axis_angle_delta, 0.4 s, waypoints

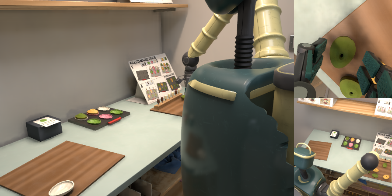R 596 -405 75, 0 -1 -100, 78 -62 0, 66. Base. Camera -312 592 514, 76 -58 -29, -62 -78 -5

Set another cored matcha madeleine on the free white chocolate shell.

position: 0.0 0.1 -3.3; rotation: 0.24 -0.59 -0.77 0.1
base: 0.0 0.0 0.0
